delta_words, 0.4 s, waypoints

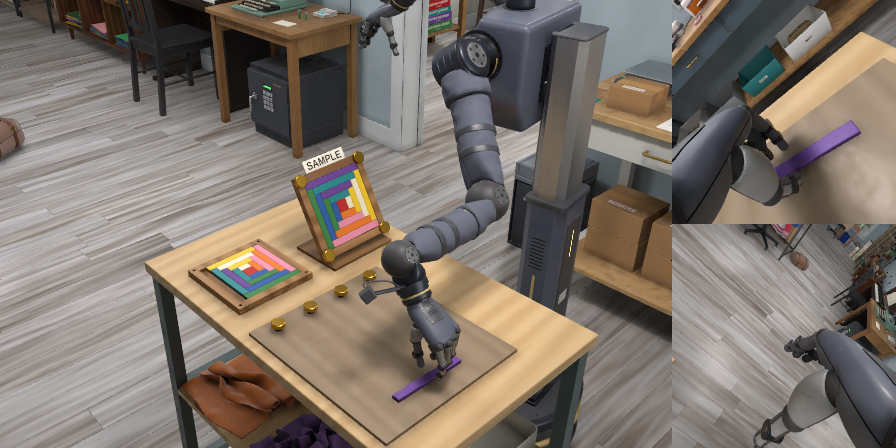R 108 601 1992, 0 100 0, -76 0 65, 96, tips 15 -12 123, 21 106 124, 4 106 125, -13 107 122, -28 104 102. L 163 954 1070, 0 100 1, -64 0 77, 18, tips 15 -23 124, 15 -70 126, 7 -43 74, -10 -40 66, -21 -39 59. Base. Camera 992, -1 51 86, 100 2 0

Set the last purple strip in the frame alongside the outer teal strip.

R right 0 L left 3 down 1 near 3 tipaway 0 open 1t499499500i500500500m500500500r500500500l501500499 B500500500
